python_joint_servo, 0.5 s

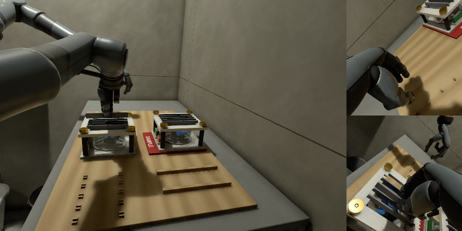R joints 62 43 -58 115 87 -60 -15, 462 84 968, -1 7 -100, -5 100 8, 0, tips 16 40 123, 24 55 124, 6 54 124, -14 43 56. L joints 39 117 -57 125 87 -28 24, 508 418 971, 0 0 -100, -99 17 0, 30, tips 17 -23 123, 26 -70 125, 6 -70 125, -13 -40 67. Torso joints 634. Base. Camera 500 -567 1171, 26 92 -31, 97 -25 7
right.servo_j([1.090, 0.749, -1.009, 2.013, 1.526, -1.044, -0.258])
right.gripper.move(0.000)
right.move_thumb(0.016, 0.040, 0.123)
right.move_index(0.024, 0.055, 0.124)
right.move_middle(0.006, 0.054, 0.124)
right.move_ring(-0.014, 0.043, 0.056)
left.servo_j([0.689, 2.033, -1.003, 2.181, 1.522, -0.497, 0.411])
left.gripper.move(0.030)
left.move_thumb(0.017, -0.023, 0.123)
left.move_index(0.026, -0.070, 0.125)
left.move_middle(0.006, -0.070, 0.125)
left.move_ring(-0.013, -0.040, 0.067)
torso.move(0.634)
base.move(0.000, 0.000, 0.000)

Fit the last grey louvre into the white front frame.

right.servo_j([1.156, 0.545, -1.115, 1.856, 1.414, -0.979, -0.190])
right.move_thumb(0.020, 0.064, 0.113)
right.move_index(0.023, 0.044, 0.120)
right.move_middle(0.006, 0.043, 0.119)
right.move_ring(-0.013, 0.043, 0.056)
left.servo_j([0.688, 2.033, -1.003, 2.183, 1.519, -0.496, 0.414])
